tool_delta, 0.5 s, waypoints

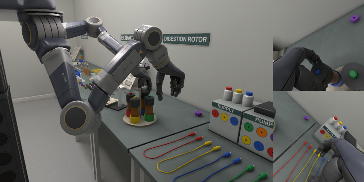R 113 213 654, 0 100 0, 78 0 62, 57, tips 15 10 124, 24 83 125, 6 83 125, -10 40 66, -21 39 60. L 43 317 1025, 0 100 0, -67 0 -74, 44, tips 15 -18 124, 24 -77 125, 6 -77 125, -10 -43 56, -22 -41 51. Base. Camera 1245, 0 29 96, 100 1 0

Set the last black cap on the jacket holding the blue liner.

R500500500500500500499t500500500i501500500m500500500r500500500l500500500 L500500505500500500485t502472493i499515497m500514496r500501500l500500500 B500500500
